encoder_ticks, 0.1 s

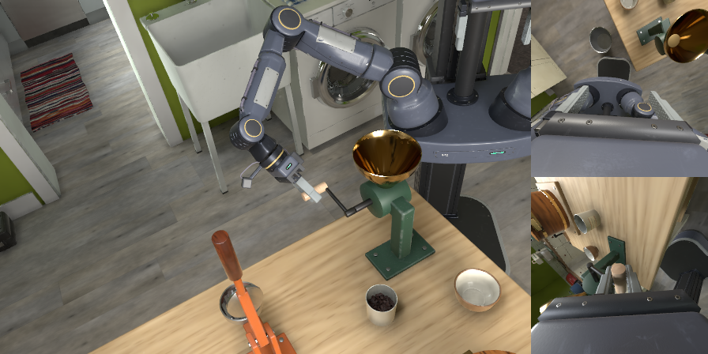R joints 89 40 66 85 -9 71 -163, 418 -433 1030, 30 64 -70, -64 -41 -65, 22. L joints -62 28 -6 55 -9 114 54, 303 -60 1346, 0 0 -100, 0 -100 0, 110. Torso joints 563. Camera 1139 -337 1874, -67 -19 -72, -10 98 -17
3061,2504,2799,3018,1949,2855,194,22,1340,2367,1975,2670,1948,3346,2660,110,563

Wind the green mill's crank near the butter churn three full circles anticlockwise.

3014,2568,2753,3027,1902,2792,198,20,1341,2366,1975,2671,1948,3345,2659,110,564
